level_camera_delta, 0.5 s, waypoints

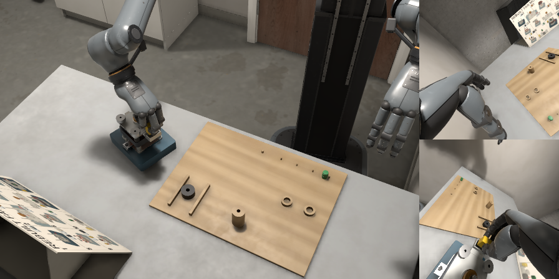R -179 894 799, 1 100 -1, 65 -1 -76, 11, tips 16 33 123, 25 61 124, 6 61 124, -14 42 57. L 333 722 626, 0 100 0, 55 0 83, 96, tips 17 13 122, 29 -106 123, 6 -107 125, -18 -107 121. Base. Camera 1038, -3 77 64, 100 3 0

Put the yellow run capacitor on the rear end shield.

R500513500501499501489t501515496i499492497m500493497r500499501 L500500500500500500500 B500500500
